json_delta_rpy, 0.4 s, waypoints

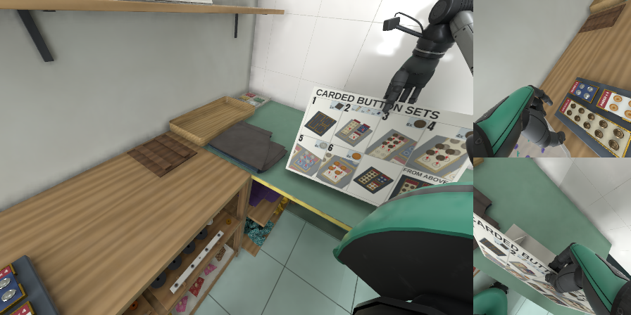R 317 -683 307, -20 45 -87, 36 -79 -50, 0, tips 15 40 124, 21 52 126, 4 52 124, -12 52 120, -27 49 109. L 384 379 161, 1 0 -100, -100 10 -1, 40, tips 15 -9 125, 15 -84 125, 7 -43 74, -10 -40 66, -21 -39 60. Base. Head -32 34. Camera 127 -47 512, 63 -44 -64, -53 -85 6

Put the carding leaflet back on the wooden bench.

{"right": {"position": {"x": 35.3, "y": 40.0, "z": 3.3}, "rotation": {"roll": 0.7, "pitch": -0.7, "yaw": 8.0}, "grip": 0.01, "thumb": {"thumb_x": 5.6, "thumb_y": 39.6, "thumb_z": -24.5}, "index": {"index_x": -3.0, "index_y": -27.5, "index_z": -14.6}, "middle": {"middle_x": 0.0, "middle_y": -8.0, "middle_z": -4.0}, "ring": {"ring_x": 0.4, "ring_y": -0.8, "ring_z": 0.0}, "little": {"little_x": 0.1, "little_y": -1.1, "little_z": -1.2}}, "left": {"position": {"x": -0.1, "y": 0.4, "z": -0.1}, "grip": 0.42, "thumb": {"thumb_x": 0.1, "thumb_y": -0.3, "thumb_z": -0.4}, "index": {"index_x": 0.0, "index_y": -0.3, "index_z": 0.1}, "middle": {"middle_x": 0.0, "middle_y": 0.0, "middle_z": 0.1}, "ring": {"ring_x": 0.0, "ring_y": 0.0, "ring_z": 0.4}, "little": {"little_x": 0.3, "little_y": 0.0, "little_z": 0.2}}, "base": {"forward": 0.0, "left": -0.1, "turn_left": 0.0}}
